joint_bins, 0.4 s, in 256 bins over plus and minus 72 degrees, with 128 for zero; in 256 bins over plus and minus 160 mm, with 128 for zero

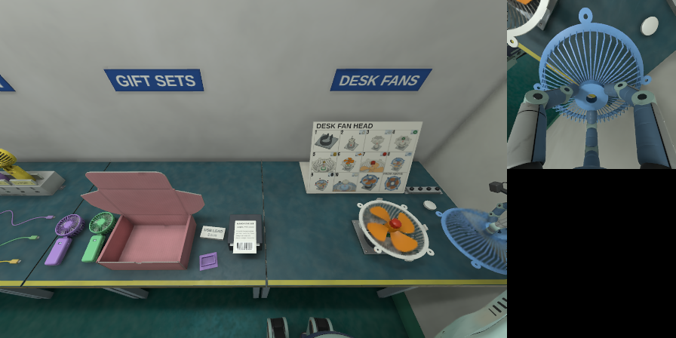R joints 60 34 80 8 62 17, 283 -497 193, 0 0 -100, 17 -99 0, 43, tips 0 -29 146, 25 15 146, -26 15 146. Torso joints 261. Base. Camera 52 210 708, 67 0 -74, 0 -100 0

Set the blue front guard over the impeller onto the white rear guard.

117 107 154 128 121 128 50 128 128 128 128 128 128 128 128 128 128 128 128 128
